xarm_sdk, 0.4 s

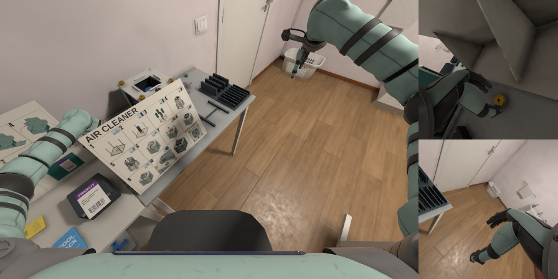R 620 -322 325, -3 0 -100, 84 -54 -3, 69, tips 12 -2 104, 18 80 105, 3 80 105. L 486 388 39, -1 0 -100, -34 94 0, 41, tips 13 -13 104, 18 -66 105, 3 -66 105. Base. Head 0 52. Camera 103 1 620, 57 0 -82, 0 -100 0
right.set_servo_cartesian([620.3, -321.6, 325.2, -178.3, 0.9, 57.2])
right.set_gripper_position(723)
right.move_thumb(12.1, -1.5, 104.0)
right.move_index(17.9, 79.7, 105.3)
right.move_middle(3.3, 79.6, 105.3)
left.set_servo_cartesian([485.7, 387.8, 39.3, 180.0, -0.5, -160.1])
left.set_gripper_position(427)
left.move_thumb(12.8, -12.7, 104.2)
left.move_index(18.2, -65.8, 104.9)
left.move_middle(3.0, -65.8, 104.8)
base.move(0.0, 0.0, 0.0)
head.move(0.0, 51.5)

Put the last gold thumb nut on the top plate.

right.set_servo_cartesian([620.0, -321.6, 325.3, -178.2, 0.9, 57.2])
right.set_gripper_position(724)
right.move_thumb(12.2, -2.0, 104.2)
right.move_index(18.0, 80.4, 105.3)
right.move_middle(3.3, 80.2, 105.3)
left.set_servo_cartesian([485.9, 388.3, 36.5, 180.2, -0.1, -160.1])
left.set_gripper_position(426)
left.move_thumb(12.9, -12.9, 104.2)
left.move_index(18.2, -66.0, 104.9)
left.move_middle(3.0, -65.9, 104.8)
head.move(-0.1, 51.4)
